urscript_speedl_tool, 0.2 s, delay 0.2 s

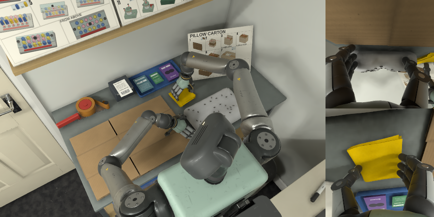R 128 1225 931, -4 100 -2, -86 -5 -51, 85, tips 0 -52 145, 23 51 147, 0 50 147, -23 50 147. L 155 1220 702, 65 71 29, -41 0 91, 109, tips 0 64 145, 23 -63 147, 0 -63 147, -23 -63 147. Camera 1258, 0 83 56, 100 -1 0

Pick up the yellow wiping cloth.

speedl(in_tool([0.001, -0.002, 0.007, 0.00, 0.00, 0.00]), a=5) # right
rq_move(82) # right
set_thumb([0.000, 0.000, 0.000]) # right
set_index([0.000, 0.000, 0.000]) # right
set_middle([0.000, 0.000, 0.000]) # right
set_ring([0.000, 0.000, 0.000]) # right
speedl(in_tool([0.000, 0.000, 0.000, 0.00, 0.00, 0.00]), a=5) # left
rq_move(32) # left
set_thumb([0.000, 0.000, 0.000]) # left
set_index([0.000, 0.000, 0.000]) # left
set_middle([0.000, 0.000, 0.000]) # left
set_ring([0.000, 0.000, 0.000]) # left
